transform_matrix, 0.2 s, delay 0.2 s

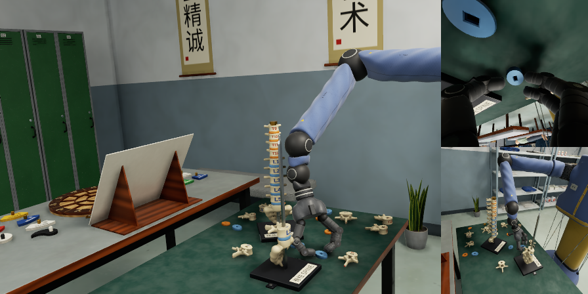R 576 1 13, -37 20 -91, -69 -71 13, 33, tips 0 -29 159, 15 27 160, -15 28 160. Base. Camera 55 1116 596, 62 -77 -18, -79 -61 -7
matrix: 0.616 -0.694 -0.372 0.576 -0.675 -0.709 0.203 0.001 -0.405 0.127 -0.906 0.013; gripper: 0.033; thumb: 0.000 -0.029 0.159; index: 0.015 0.027 0.160; middle: -0.015 0.028 0.160
base: 0.000 0.000 0.000

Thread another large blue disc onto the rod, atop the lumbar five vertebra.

matrix: 0.617 -0.695 -0.369 0.575 -0.676 -0.708 0.204 0.001 -0.403 0.124 -0.907 0.007; gripper: 0.031; thumb: 0.000 -0.028 0.158; index: 0.015 0.025 0.160; middle: -0.015 0.026 0.159
